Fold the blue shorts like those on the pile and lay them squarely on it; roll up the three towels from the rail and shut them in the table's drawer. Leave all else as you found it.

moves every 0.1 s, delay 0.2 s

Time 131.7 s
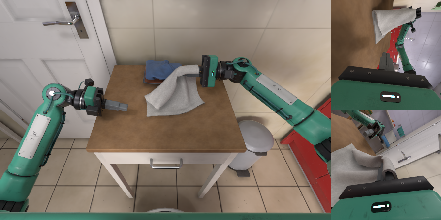C551 R510594371400503499497406534003e622604297 L465611340596528500528404490000e383636263 E500550

L502495500485495503500
L502495500485495503500
L502496500485495503500
L502496500486494503500
L502496499486494503500e500496506
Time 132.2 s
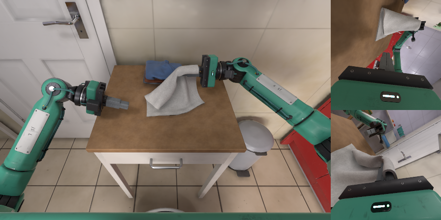C551 R510594371400503499497406534003e622604297 L466608340594533500532407519000e380633266 E500550

L502496499486494503500
L503496500485494502500
L503497500485494503500
L502497500485494503500
L502497500486494503500
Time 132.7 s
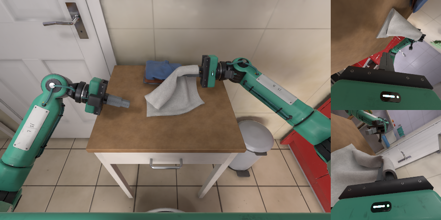C551 R510594371400503499497406534003e622604297 L467607341592538500533419549000e378629270 E500550

L503497500486493503500
L503497500486493503500
L503498500486493503500
L502498500486493503500
L503498500486493503500
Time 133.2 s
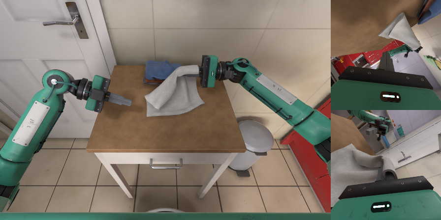C551 R510594371400503499497406534003e622604297 L469606341590543500530436570000e376627273 E500550

L503498499486493502500
L503499499486493502500
L503499500486492503500
L503499500487492503500
L503499500487492503500
